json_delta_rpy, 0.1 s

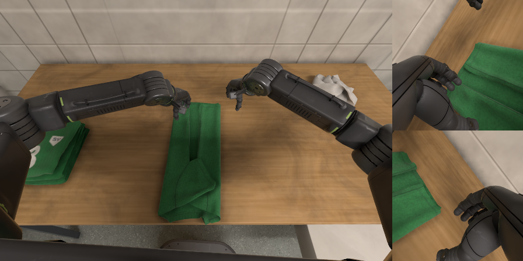R 599 -102 921, -1 0 -100, 94 34 -1, 53, tips 13 6 104, 18 72 105, 3 72 105, -11 73 102, -23 75 92. L 555 77 907, 0 0 -100, -91 42 0, 52, tips 12 -7 105, 18 -72 106, 3 -72 105, -11 -72 102, -23 -75 92. Base. Head 3 55. Camera 127 4 1410, 57 3 -82, 5 -100 0

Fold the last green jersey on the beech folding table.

{"right": {"position": {"x": 4.9, "y": 8.7, "z": -6.6}, "rotation": {"roll": 0.0, "pitch": -0.1, "yaw": -0.2}, "grip": 0.68, "middle": {"middle_x": 0.0, "middle_y": 1.2, "middle_z": 0.0}}, "left": {"position": {"x": 9.3, "y": 1.7, "z": -4.9}, "rotation": {"roll": 0.0, "pitch": 0.0, "yaw": 0.8}, "grip": 0.66, "middle": {"middle_x": 0.0, "middle_y": -1.0, "middle_z": 0.0}}}
